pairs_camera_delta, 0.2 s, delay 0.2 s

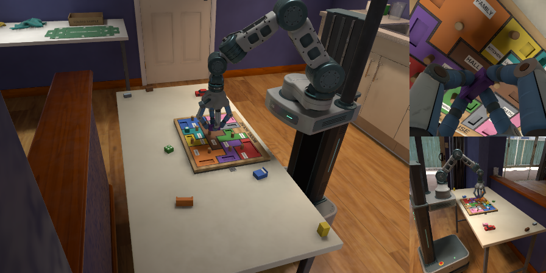R 38 -48 1202, -3 83 56, -21 -55 81, 17, tips 0 -20 157, 30 0 157, 0 16 157, -31 0 157. Base. Camera 729, 3 -83 -56

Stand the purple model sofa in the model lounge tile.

position x=+43 y=+56 z=-68 rotation rx=-0.1 ry=-2.4 rz=-1.5 grip=-15 thumb thumb_x=+0 thumb_y=+8 thumb_z=-4 index index_x=-13 index_y=+0 index_z=-4 middle middle_x=+0 middle_y=-14 middle_z=-8 ring ring_x=+14 ring_y=+0 ring_z=-5 | base forward=+0 left=+0 turn_left=+0.0
